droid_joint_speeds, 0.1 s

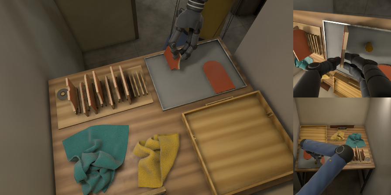R joints 118 7 -114 119 -68 -13 55, 700 105 94, 49 2 -87, -71 59 -39, 3, tips 0 -13 176, 15 13 178, -15 11 178. Torso joints 532. Base. Camera 1184 265 711, -36 -25 -90, -52 85 -3

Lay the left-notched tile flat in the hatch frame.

[-0.03, -0.01, -0.02, 0.00, 0.01, -0.04, 0.01, 1.00, 0.000, 0.000, 0.000, 0.000, 0.000, 0.000, 0.000, 0.000, 0.000, 0.000, 0.000, 0.000, 0.00]
